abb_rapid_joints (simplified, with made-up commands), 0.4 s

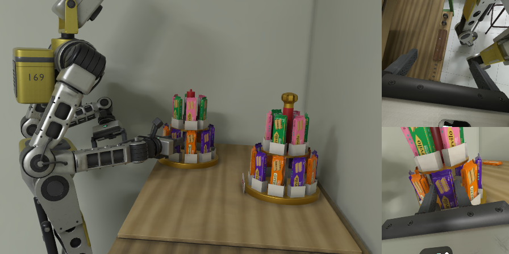R joints -32 6 1 126 -91 30 -82, 375 -129 958, 84 54 0, 54 -84 0, 35. L joints -25 8 1 134 48 -105 71, 212 113 858, -5 -62 -78, -82 47 -32, 110. Torso joints 469. Base. Camera -188 -1386 1292, 43 88 -20, 90 -44 4
T_ROB_R: MoveAbsJ [-31.7,6.2,0.8,125.5,-90.8,30.1,-82.3], v10, fine, tool0;
T_ROB_R: g_MoveTo 35.5;
T_ROB_L: MoveAbsJ [-25.0,7.5,1.3,134.1,48.0,-104.5,71.0], v10, fine, tool0;
T_ROB_L: g_MoveTo 110.0;
Set_torso [468.9];
Set_base [0.0,0.0,0.0];

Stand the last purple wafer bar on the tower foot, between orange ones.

T_ROB_R: MoveAbsJ [-31.7,6.2,0.8,125.5,-90.7,30.1,-83.0], v10, fine, tool0;
T_ROB_R: g_MoveTo 62.5;
